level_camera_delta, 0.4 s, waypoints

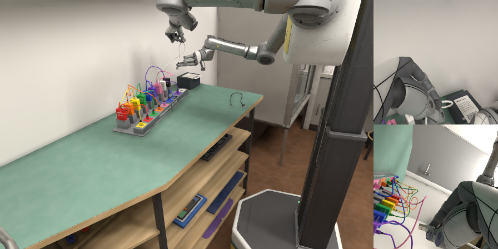R -57 343 1325, -96 11 -26, 24 -17 -96, 0, tips 17 41 134, 18 58 135, 7 48 76, -11 44 67. L -38 227 1349, 39 82 42, 74 0 -67, 0, tips 19 -48 124, 19 -59 125, 7 -48 68, -11 -47 60. Base. Camera 1373, -2 48 88, 100 4 0

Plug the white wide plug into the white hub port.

R510523513503512487500t505535481i507464478m500500496r500501495 L491523504500500500501t505468478i507530477m500500500r500500500 B500500500
